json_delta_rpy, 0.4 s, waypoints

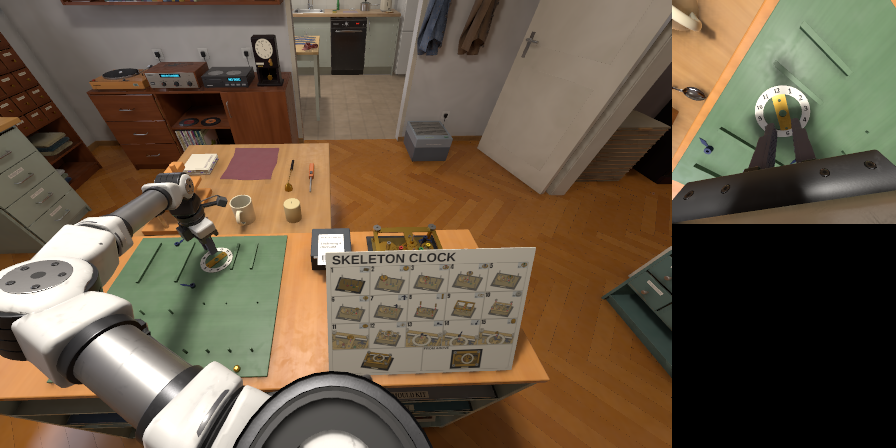R 746 359 71, -1 -2 -100, -61 -79 2, 21. Base. Camera 251 -2 662, 70 -2 -71, -3 -100 0

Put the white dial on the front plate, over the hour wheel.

{"arm": {"position": {"x": 2.1, "y": 0.0, "z": -34.6}, "rotation": {"roll": 1.3, "pitch": -0.1, "yaw": 0.0}, "grip": 0.30}, "base": {"forward": 0.0, "left": -0.2, "turn_left": 0.0}}
